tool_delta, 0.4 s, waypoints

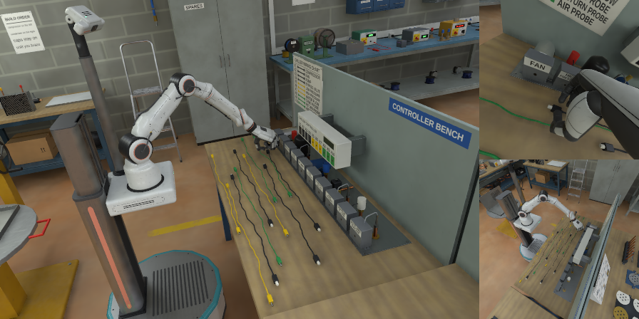R 69 892 1753, 1 99 17, 100 -1 1, 10, tips 24 44 155, 25 89 157, 9 62 105, -14 57 94, -30 56 85. Base. Camera 912, -5 47 88, 99 11 0

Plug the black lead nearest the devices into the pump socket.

R498440424500500500501t500500500i500500500m500500500r500500500l500500500 B500500500
